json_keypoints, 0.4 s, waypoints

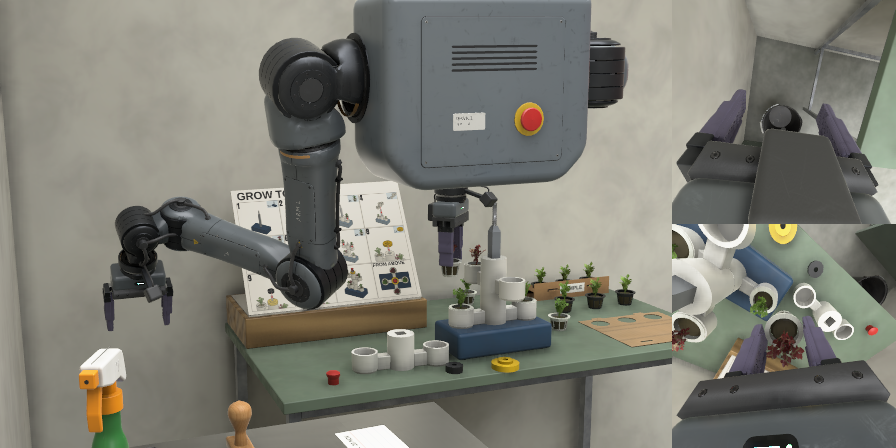R 429 -187 218, 0 0 -100, -71 70 0, 47. L 448 460 151, 43 0 -90, 0 -100 0, 94. Base. Camera -1192 606 624, 93 -31 -18, -32 -95 -2
{"right": {"points": [428.6, -186.8, 338.1, 452.6, -210.5, 218.2, 404.7, -163.5, 218.1]}, "left": {"points": [395.9, 460.3, 259.3, 448.0, 403.5, 151.1, 447.8, 517.5, 151.3]}, "base": [0.0, 0.0, 0.000]}

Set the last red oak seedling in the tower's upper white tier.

{"right": {"points": [367.1, -272.8, 354.1, 380.6, -303.1, 234.0, 352.3, -242.6, 234.1]}, "left": {"points": [395.8, 459.6, 259.0, 447.9, 402.8, 150.8, 447.7, 516.8, 151.0]}, "base": [0.0, -0.1, 0.000]}
